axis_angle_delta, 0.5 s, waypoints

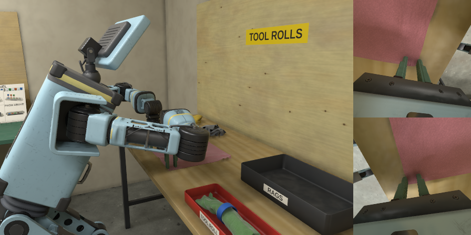R 419 -87 18, 0 1 -100, 100 0 0, 24. L 424 148 16, 0 0 -100, -100 1 0, 24. Base. Camera 11 -1136 501, 37 90 -24, 92 -39 -2

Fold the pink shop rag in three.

right position: 0.0 0.1 -0.4
left position: 0.0 0.0 -0.3
base: 0.0 0.0 0.0
